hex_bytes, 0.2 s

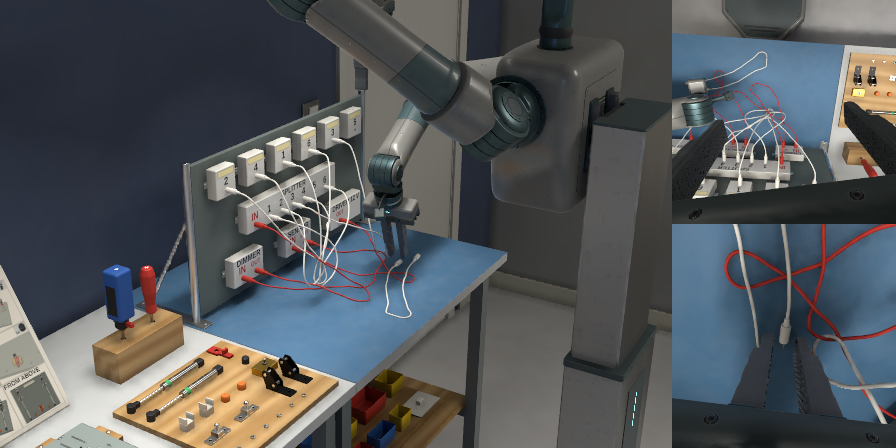R 147 965 2144, 15 94 31, -90 0 43, 23. L 70 441 1834, 0 100 0, -36 0 -93, 128. Base. Camera 1909, 0 38 92, 100 1 0

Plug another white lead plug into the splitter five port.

8377FC898800800800D2F800800800800800800000800800800
